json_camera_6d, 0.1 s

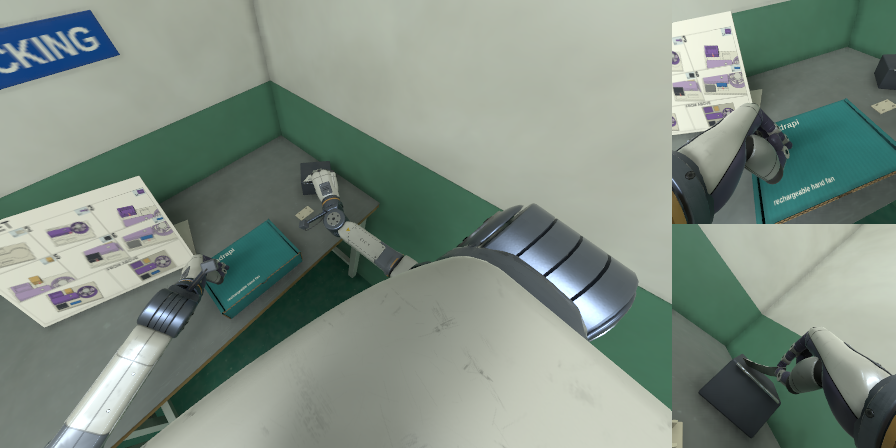R -61 -168 832, -11 -42 90, -29 -85 -43, 0, tips 15 41 123, 17 52 123, 6 45 63, -10 43 56, -22 42 51. L -309 123 649, 31 19 93, 68 64 -36, 0, tips 21 -44 80, 17 -47 124, 6 -44 74, -10 -40 66, -23 -39 60. Base. Camera 1518, 0 -56 -83
{"right": {"position": [-0.061, -0.168, 0.832], "rotation": [-0.950, 0.311, 0.032, -0.294, -0.854, -0.430], "gripper": 0.000, "thumb": [0.015, 0.041, 0.123], "index": [0.017, 0.052, 0.123], "middle": [0.006, 0.045, 0.063], "ring": [-0.010, 0.043, 0.056], "little": [-0.022, 0.042, 0.051]}, "left": {"position": [-0.309, 0.123, 0.649], "rotation": [0.660, -0.748, -0.068, 0.684, 0.635, -0.358], "gripper": 0.000, "thumb": [0.021, -0.044, 0.080], "index": [0.017, -0.047, 0.124], "middle": [0.006, -0.044, 0.074], "ring": [-0.010, -0.040, 0.066], "little": [-0.023, -0.039, 0.060]}, "base": [0.000, 0.000, 0.000]}

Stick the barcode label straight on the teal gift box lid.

{"right": {"position": [-0.070, -0.177, 0.815], "rotation": [-0.928, 0.357, 0.103, -0.366, -0.833, -0.414], "gripper": 0.000, "thumb": [0.017, 0.050, 0.119], "index": [0.018, 0.045, 0.120], "middle": [0.006, 0.045, 0.063], "ring": [-0.011, 0.042, 0.056], "little": [-0.021, 0.042, 0.051]}, "left": {"position": [-0.309, 0.123, 0.650], "rotation": [0.660, -0.749, -0.068, 0.684, 0.635, -0.359], "gripper": 0.000, "thumb": [0.021, -0.044, 0.080], "index": [0.017, -0.048, 0.125], "middle": [0.006, -0.044, 0.074], "ring": [-0.010, -0.040, 0.067], "little": [-0.022, -0.039, 0.060]}, "base": [0.000, 0.000, 0.000]}
